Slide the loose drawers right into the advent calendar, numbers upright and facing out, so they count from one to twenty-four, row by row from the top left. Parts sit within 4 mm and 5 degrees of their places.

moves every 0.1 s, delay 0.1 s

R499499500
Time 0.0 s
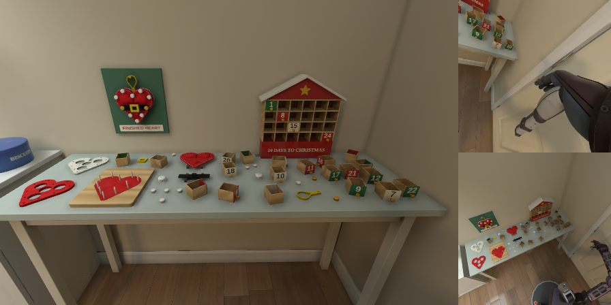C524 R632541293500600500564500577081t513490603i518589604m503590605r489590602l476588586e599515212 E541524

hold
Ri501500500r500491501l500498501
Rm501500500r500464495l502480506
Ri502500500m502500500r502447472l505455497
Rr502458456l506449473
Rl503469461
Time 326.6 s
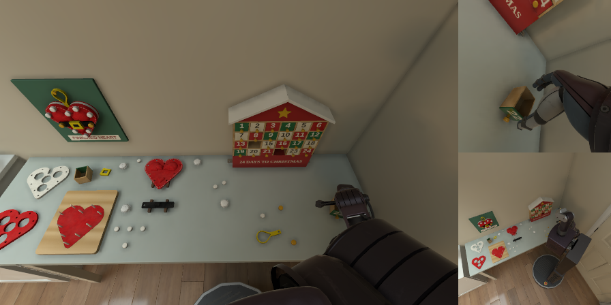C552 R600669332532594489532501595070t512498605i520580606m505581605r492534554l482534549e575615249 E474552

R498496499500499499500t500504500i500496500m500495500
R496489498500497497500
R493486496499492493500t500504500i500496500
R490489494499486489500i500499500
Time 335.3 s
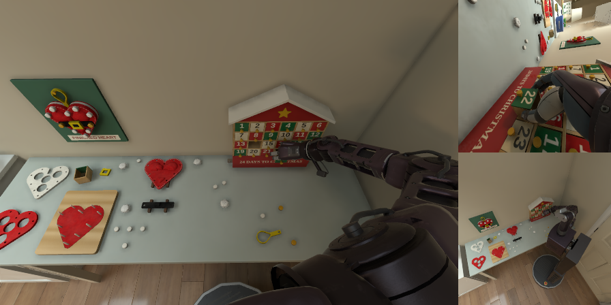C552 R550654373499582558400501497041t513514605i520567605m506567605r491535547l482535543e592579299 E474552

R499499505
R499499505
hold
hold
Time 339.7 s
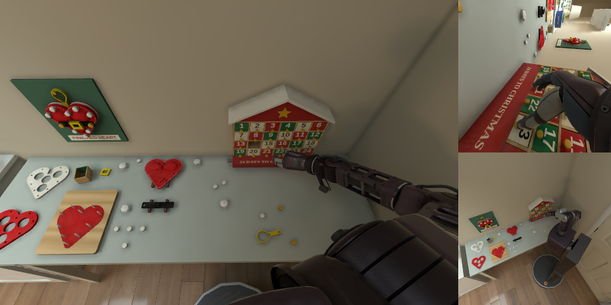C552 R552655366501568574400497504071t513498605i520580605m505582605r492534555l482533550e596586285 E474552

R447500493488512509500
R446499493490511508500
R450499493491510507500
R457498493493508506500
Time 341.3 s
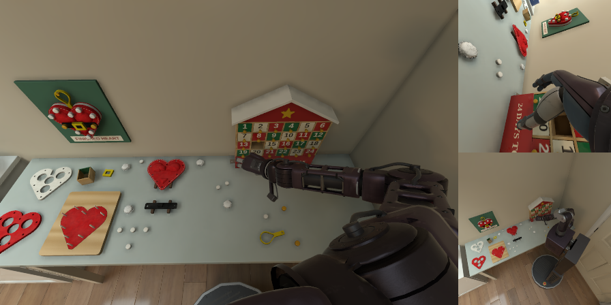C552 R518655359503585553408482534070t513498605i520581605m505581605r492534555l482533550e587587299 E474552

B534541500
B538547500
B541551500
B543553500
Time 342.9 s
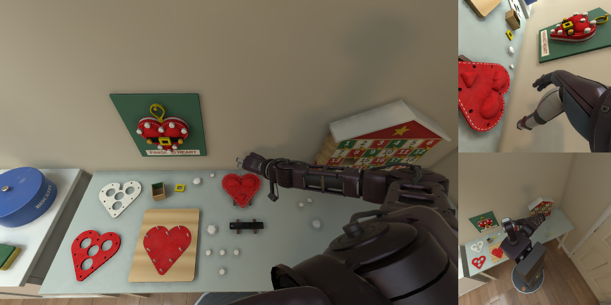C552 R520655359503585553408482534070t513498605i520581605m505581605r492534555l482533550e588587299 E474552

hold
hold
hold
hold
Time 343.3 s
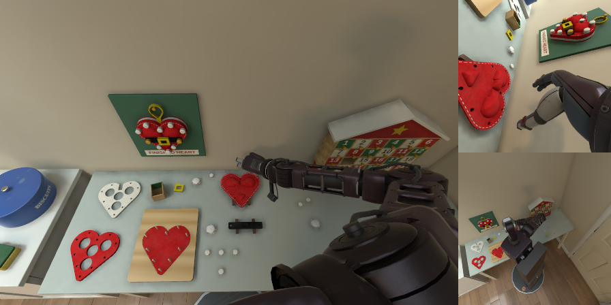C552 R519655359503585553408482534070t513498605i520581605m505581605r492534555l482533550e588587299 E474552

hold
R498499498496502502500
R495499496490504504500
R488499489484507507500
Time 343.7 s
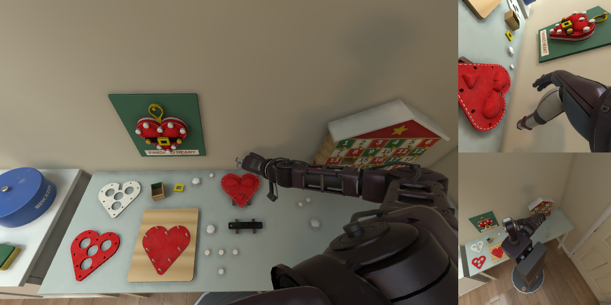C552 R518655359502587550409482536070t513498605i520581605m505581605r492534555l482533550e587587299 E474552

R481500481481509509500
R470501470478512511500
R462502464477513513500
R453502463477515514500
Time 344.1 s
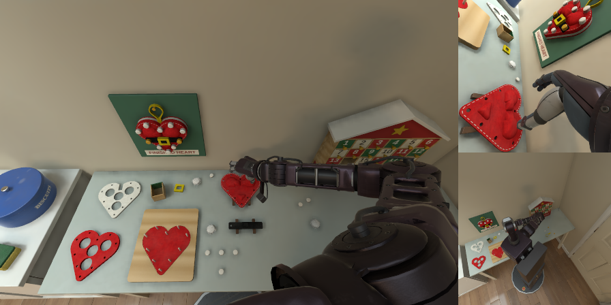C552 R510656349495597524417483553070t513498605i520581605m505581605r492534555l482533550e585585302 E474552

R447502468479516514500
R441502477482517513500
R438502486485517511500e458537499
R435502494488517508500e448535500
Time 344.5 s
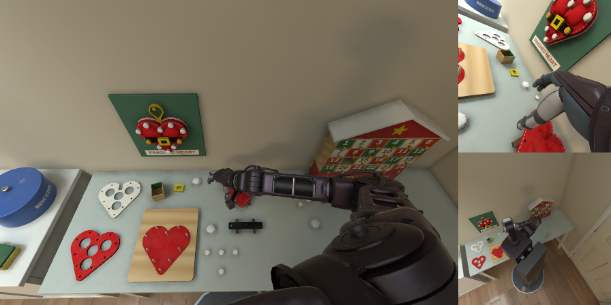C552 R488657337479598499435487574070t513498605i520581605m505581605r492534555l482533550e576597301 E474552

R435501501490516506500e442531501
R435501508492515504500e437525501
R435501513494514503500e432518503
R436500516495513502500
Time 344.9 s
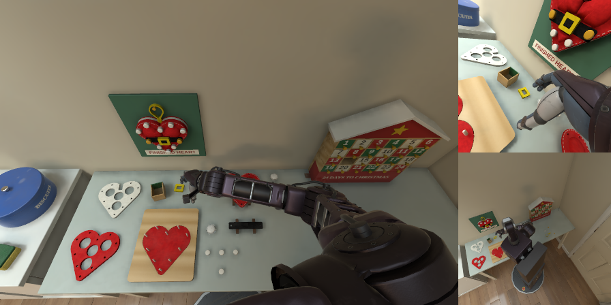C552 R462658338471595491453494588070t513498605i520581605m505581605r492534555l482533550e554610301 E474552

R438502518496512501500
R447505517497510500500
R457508514497509500500
R471510510
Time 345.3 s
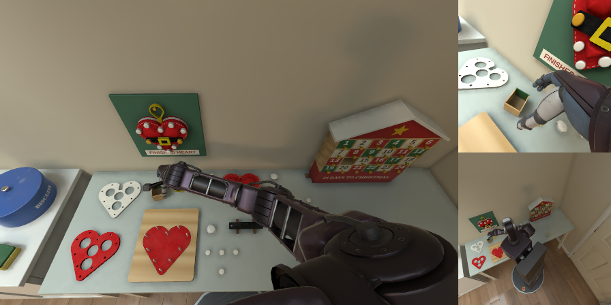C552 R439659344468594489468500595070t513498605i520581605m505581605r492534555l482533550e526612302 E474552

R483511506
R493509503
R497507500
hold
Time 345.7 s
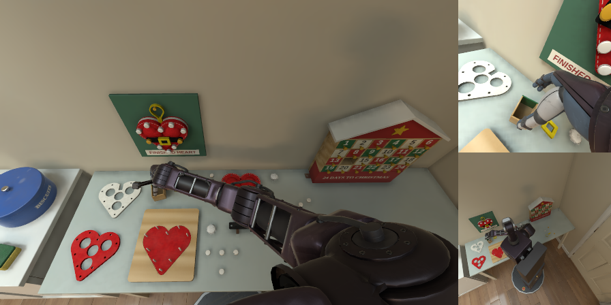C552 R432663347468594489471501596070t513498605i520581605m505581605r492534555l482533550e514609301 E474552

hold
hold
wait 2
R501500499
hold
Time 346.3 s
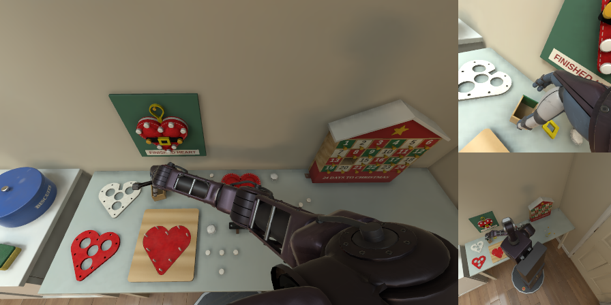C552 R432664347468594490471500596070t513498605i520581605m505581605r492534555l482533550e514609301 E474552

hold
R500500499
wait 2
R500509499
R499519499
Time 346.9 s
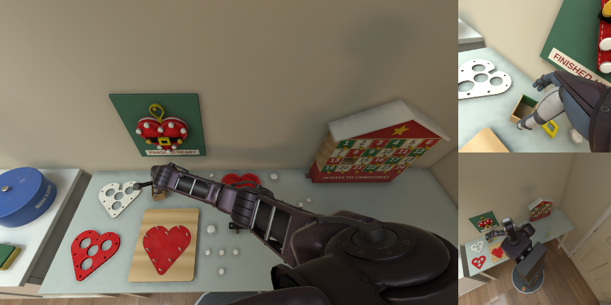C552 R432664347468594490471500596070t513498605i520581605m505581605r492534555l482533550e514610301 E474552

R499524499500501500500
R499521499t500504500i500496500m500496500
R500516499i500498500m500497500
R500510499i500497500m500497500
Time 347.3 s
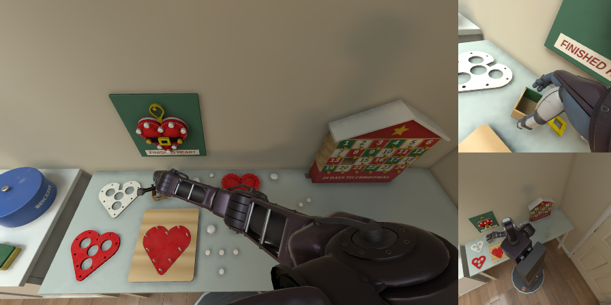C552 R432673347467594490471500596066t513500605i520578605m505579605r492534555l482533550e510610298 E474552

R500505500t500504500i500497500m500497500
Rt500511500i500493500m500493499r500500498l500500498
Rt500499500i500501500m501500500r500500501l501500500
Rt500502500i500495500m500495501r500500501
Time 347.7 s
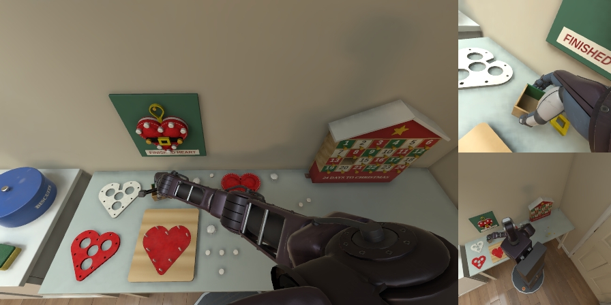C552 R432675347467594490472500596054t513507605i520574605m505574605r492534554l482533549e508609298 E474552

Rt500502500i500498500m500498500r500500501l500500501
Rt500511499i500494500m500494499r500500498l500500499
Rt501517499i499493500m500493499l500500498
Rt501518498i499492500m500492499r500500497
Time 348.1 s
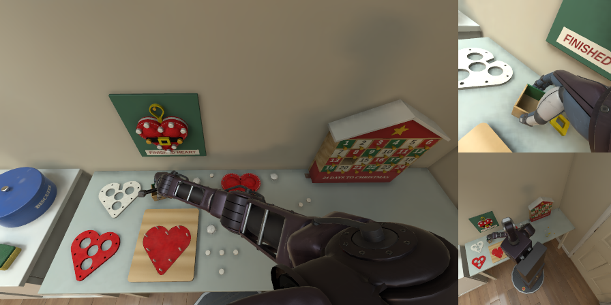C552 R432675347467594490472500596052t513507605i520572605m505572605r492534555l482533549e508609298 E474552

Rt501518498i499490500m500490499l501500498
Ri500490499r500500498l501500498
Rr500500498
Rr500500498l500500498
hold
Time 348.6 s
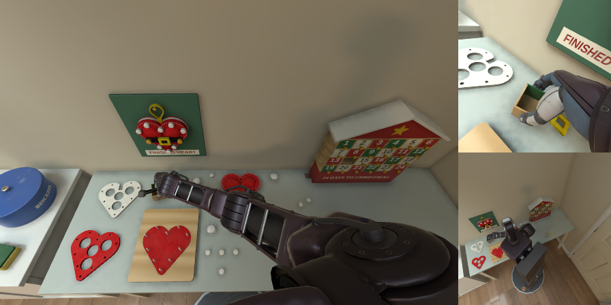C552 R432675347467594490472500596051t513508605i520571605m505571605r492534551l483533547e508609298 E474552

R500495499r500500498l500500498
R501487498
R507478498500498500500e523503508
R515470497500494501500r500501498l500501499e536503513
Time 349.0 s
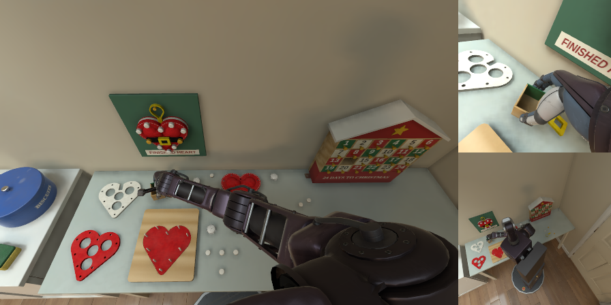C552 R433672346467594490471500596051t513508605i520571605m505571605r492533549l482533544e510610298 E474552

R528469494500488500500e551501517
R544473489500480500500e566496519
R557482485500474500500e575488520
R562490484500472500500
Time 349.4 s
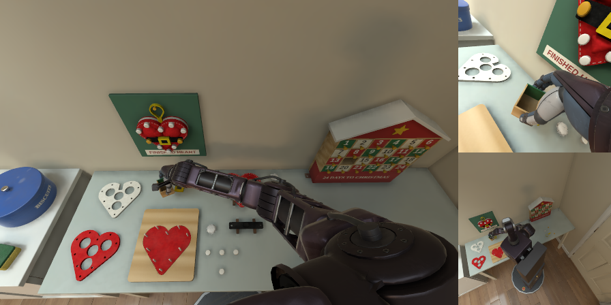C552 R446661344470594484453500588051t513508605i520571605m505571605r492534548l482534544e529610304 E474552

R561495485499473500500
R557497487499475500500
R551498489499477500500
R544498490500479501500
